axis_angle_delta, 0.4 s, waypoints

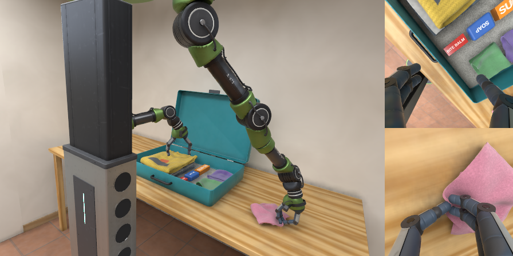R 466 -517 16, 5 25 -97, 16 95 26, 0, tips 0 -5 141, 12 8 144, -12 6 143. L 399 56 225, 0 0 -100, 73 -68 0, 99, tips 0 59 146, 12 -57 146, -12 -57 146. Base. Camera -518 -642 636, 81 54 -23, 57 -82 6

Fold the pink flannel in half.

right position: 0.0 0.0 0.4; rotation: 0.45 0.89 0.01 0.1; thumb: 0.0 2.0 -1.2; index: 0.0 -1.8 -0.8; middle: 0.0 -1.7 -0.9
left position: 0.1 0.0 0.0; gripper: 10.0; thumb: 0.0 0.0 0.0; index: 0.0 0.0 0.0; middle: 0.0 0.0 0.0
base: 0.0 0.0 0.0
